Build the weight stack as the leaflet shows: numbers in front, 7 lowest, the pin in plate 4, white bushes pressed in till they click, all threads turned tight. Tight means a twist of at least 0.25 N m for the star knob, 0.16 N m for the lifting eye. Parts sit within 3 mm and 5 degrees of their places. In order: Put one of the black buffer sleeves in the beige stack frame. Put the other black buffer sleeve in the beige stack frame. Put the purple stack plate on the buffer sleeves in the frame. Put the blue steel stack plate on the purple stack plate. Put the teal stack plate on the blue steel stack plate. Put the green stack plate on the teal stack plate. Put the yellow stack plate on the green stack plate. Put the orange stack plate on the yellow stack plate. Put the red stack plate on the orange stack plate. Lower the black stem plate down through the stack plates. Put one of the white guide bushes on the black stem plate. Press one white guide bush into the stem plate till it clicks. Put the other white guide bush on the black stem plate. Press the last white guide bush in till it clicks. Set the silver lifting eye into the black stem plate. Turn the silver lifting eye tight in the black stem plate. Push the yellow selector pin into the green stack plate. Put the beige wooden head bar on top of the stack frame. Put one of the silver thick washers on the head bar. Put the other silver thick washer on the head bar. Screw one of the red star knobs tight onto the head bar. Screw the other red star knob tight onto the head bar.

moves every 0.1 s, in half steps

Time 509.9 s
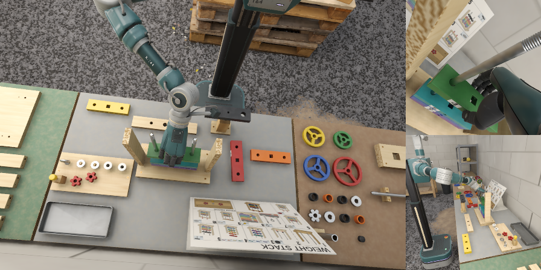C569 R494686301482598499492498400042t515519624i521576626m504577626r488576622l472572609e455608387

R502574502
R502558504e514528484
R502536504e511518489
R502520504e507514493
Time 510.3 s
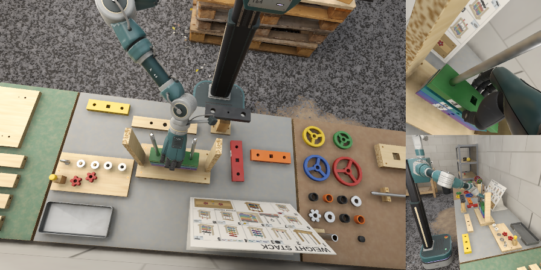C569 R494698301482598499492498400042t515519624i521576626m504577626r488576622l472572609e458614384

R502512504e505506493
R502504502
R502496502
hold
hold
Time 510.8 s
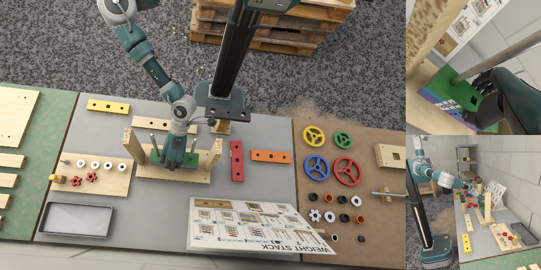C569 R494701301482598499492497400042t515519624i521576626m504577626r488576622l472572609e458615384

R502502502t501523494i499486497m500492498r500496499
Rt501500500i500499500m500499500r500499500
Rt500499500i500501500m500501500r500501500l500501500
Rt500499500i500502500m500502500r500502500l500502500
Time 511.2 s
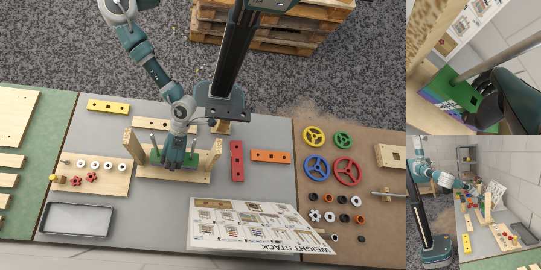C569 R494701301482598499492497400046t515516624i521577626m504577626r488577622l472572609e458615383

Rt500499500i500502500m500503500r500503500l500503500
Rt500499500i500503500m500503500r500503500l500504500
Rt501491500i500507500m500507500r500508500l500510500
Rt501493500m500505500r500505500l501508500
Rt500496500i500502500m500502500r500502500l501507500
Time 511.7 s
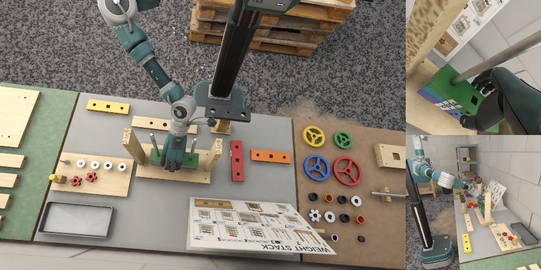C569 R494701301482598499492497400060t515510624i521585626m504584626r488584622l472582610e459616383

Rt500501500i500498500m500499499
R502488504l500502500
R503470506
R504454518
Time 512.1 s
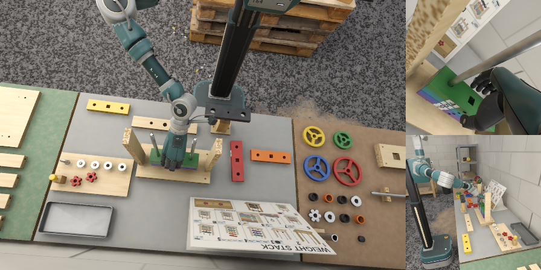C569 R494697302482598499492497400058t515510624i521583626m504583625r488584622l473585610e458614384

R504446538
R507438560
R507432578
R500436591i500501500l500501500e465468568
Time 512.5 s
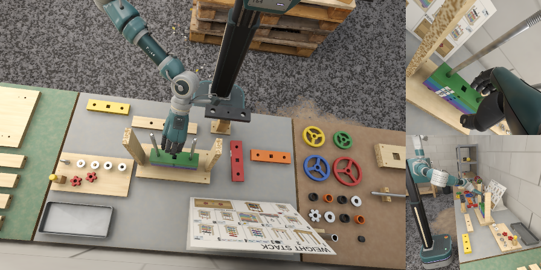C569 R495684315482598498492497400057t515510624i521583626m504583625r488584622l473585610e452610394

R487452598
R464478594
R441506583
R423528567
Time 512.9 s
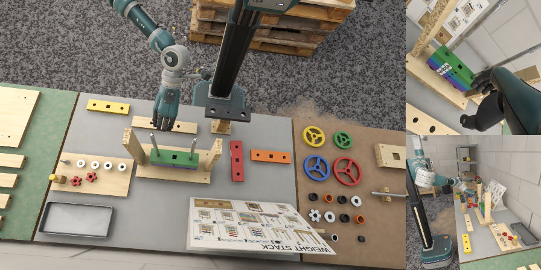C569 R486681333482598499492497400058t515510624i521584626m504583625r488584622l473586610e445606413

R413538554502502500500
R411544546
R410544544502502500500
R410542544
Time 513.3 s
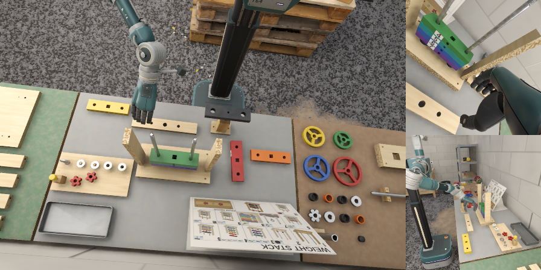C569 R466690343482598500491498400058t515510624i521584626m504583625r488584622l473586610e443605431

R411542546
R411544546
R409544546502502500500
R408542544
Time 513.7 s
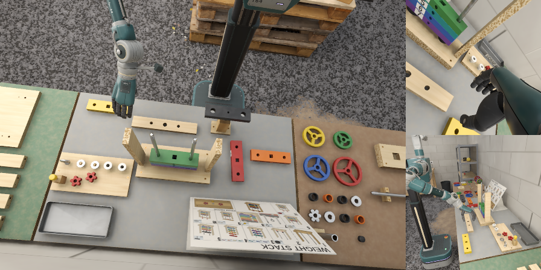C569 R447700353482598501490500400058t515510624i521584626m504583625r488584622l473586610e443603440

R410542544
R411542546500502500500
R411544546
R424542539
